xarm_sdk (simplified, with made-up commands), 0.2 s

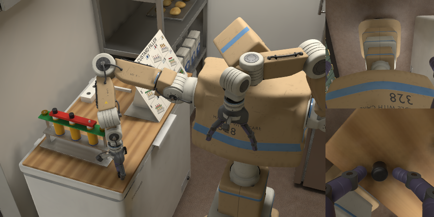R 193 -492 34, 0 0 -100, -72 -70 0, 33, tips 0 -25 146, 0 25 147. L 284 -10 434, 0 0 -100, 0 -100 0, 126, tips 0 75 146, 0 -74 147. Base. Camera 1286 194 1390, -72 -31 -63, -36 93 -5
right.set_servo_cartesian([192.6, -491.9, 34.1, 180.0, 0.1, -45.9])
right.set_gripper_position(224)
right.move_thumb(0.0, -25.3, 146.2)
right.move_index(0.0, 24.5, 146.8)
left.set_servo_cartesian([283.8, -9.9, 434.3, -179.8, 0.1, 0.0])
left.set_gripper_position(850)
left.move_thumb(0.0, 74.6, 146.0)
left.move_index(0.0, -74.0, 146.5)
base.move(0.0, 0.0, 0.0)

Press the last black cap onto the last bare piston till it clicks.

right.set_servo_cartesian([192.6, -492.0, 34.2, 180.0, 0.1, -45.9])
right.set_gripper_position(160)
right.move_thumb(0.0, -21.1, 146.2)
right.move_index(0.0, 20.1, 146.8)
left.set_servo_cartesian([284.0, -10.2, 434.2, -179.8, 0.1, 0.0])
base.move(0.2, 0.0, 0.0)
